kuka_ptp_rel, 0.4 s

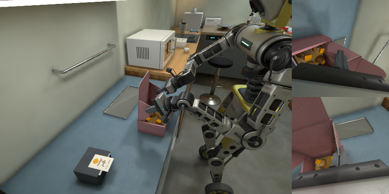R joints 51 6 -79 92 -2 -94 -94, 514 14 169, 78 -15 -60, -19 -98 0, 2. L joints 10 20 -5 110 30 -62 -98, 540 216 185, 77 -27 -58, 54 -19 82, 0. Torso joints 462. Base. Camera 456 746 651, 14 -80 -58, -99 -16 -2

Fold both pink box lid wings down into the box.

R: PTP_REL {A1 -2.83, A2 0.60, A3 -7.84, A4 0.00, A5 -13.68, A6 0.46, A7 7.27}
R: GRIP(0.5)
L: PTP_REL {A1 -3.52, A2 4.16, A3 0.55, A4 0.39, A5 8.66, A6 2.97, A7 -6.15}
L: GRIP(0.2)
